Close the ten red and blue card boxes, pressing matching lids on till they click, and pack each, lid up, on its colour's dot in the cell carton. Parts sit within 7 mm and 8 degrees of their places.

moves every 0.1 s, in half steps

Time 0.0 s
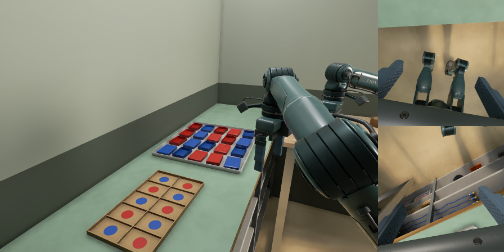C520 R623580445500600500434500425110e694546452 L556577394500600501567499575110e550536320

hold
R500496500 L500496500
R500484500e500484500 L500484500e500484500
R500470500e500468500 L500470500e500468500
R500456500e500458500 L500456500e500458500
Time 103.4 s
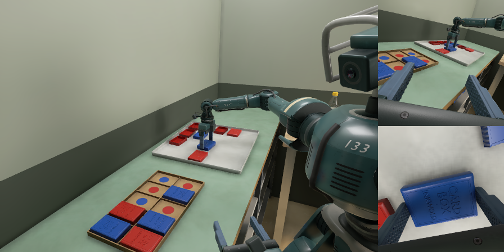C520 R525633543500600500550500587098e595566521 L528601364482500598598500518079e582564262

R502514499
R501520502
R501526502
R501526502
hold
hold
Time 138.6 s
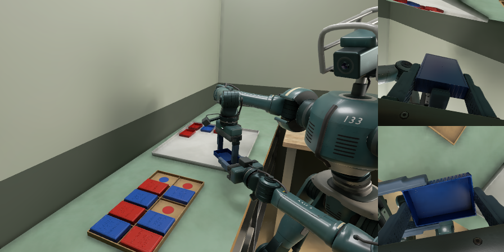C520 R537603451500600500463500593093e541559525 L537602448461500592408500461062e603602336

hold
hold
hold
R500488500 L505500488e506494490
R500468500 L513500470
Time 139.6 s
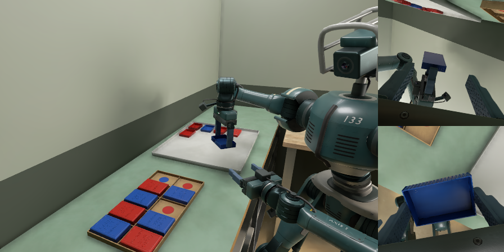C520 R535593464499600499471500596093e550558538 L545602428461500592408500461079e622602321

R482496627502518499500 L548500390e600486453
R481502628502520499500 L540500401
R481506628500520500500 L533498417
R481508628501520502500 L525498440
R481510628503520501500 L517500458
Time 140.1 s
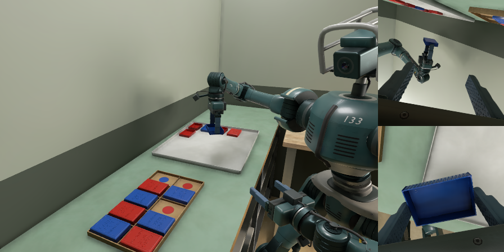C520 R529593502500600499491501600093e573564557 L557601400461500592408500461079e644597312

R481514628502520499500 L509502476
R482518625502520499500
R482522625503520501500e554516518 L499500498e498500501
R480526626501520502500e545516514 Le498500501
R481530624501520502500e535510510
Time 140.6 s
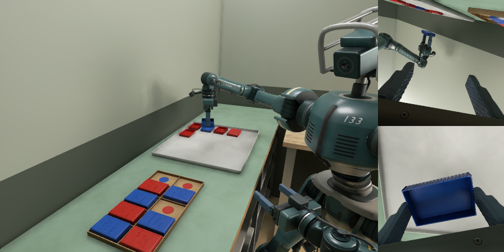C520 R525598537500600499510501599093e590568564 L558602397461500592408500461079e647597312

R482536623503520501500e526504506
R481542621503520501500e518504504
R481550617503520501500
R483562608503520501500
R485570591503518501500
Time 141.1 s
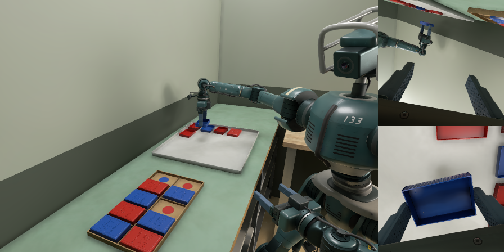C520 R520611569500600499529500596093e594569565 L558602397461500592408500461079e647597312

R488574571501516502500
R490576547501514502500
R494570526503510501500
R497560511503506501500
R497544502501504502500
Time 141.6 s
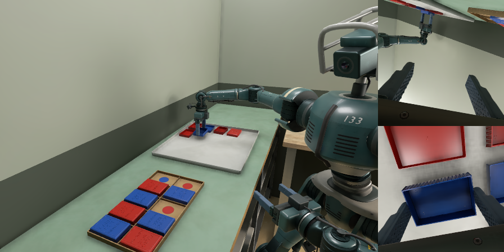C520 R519630580500600500539500592093e591568564 L558602397461500592408500461079e647597312

R497532499e496506498
R499518498e497508499
hold
R500504500
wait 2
R500500500500500500500
hold
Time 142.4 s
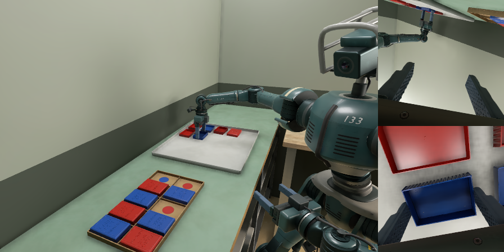C520 R518634580499600500541501591093e591569564 L558602397461500592408500461079e647597312

hold
hold
R500500500500500500512
hold
hold
hold
